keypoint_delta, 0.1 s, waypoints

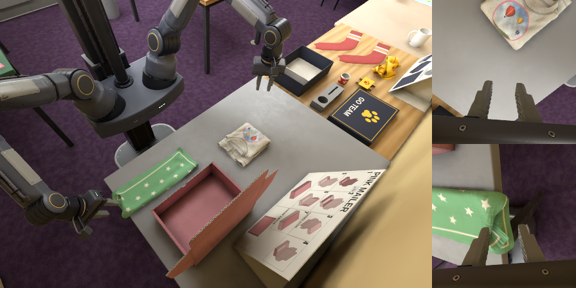R -354 788 249, 31 90 29, -66 43 -62, 39. L 197 620 678, 0 100 0, -99 0 12, 31. Base. Camera 832, 1 83 55, 100 -2 0

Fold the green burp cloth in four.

R474513474523468521537483534 L500500500500499500500499500 B500501500
